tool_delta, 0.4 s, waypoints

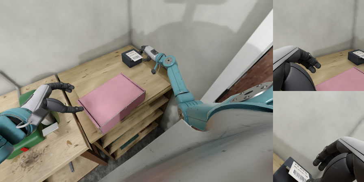R 39 446 646, -44 70 56, -43 -71 56, 30, tips 15 25 125, 21 70 125, 4 70 125. L -207 309 214, 45 76 48, 56 17 -81, 74, tips 16 -2 124, 21 -91 126, 4 -91 126. Base. Head -34 52. Camera 582, 0 78 62, 100 0 0

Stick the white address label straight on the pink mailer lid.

R498489547479499500484t500509500i500492500m500492500 L500500500500500500501t500500500i500500500m500500500 B500500500
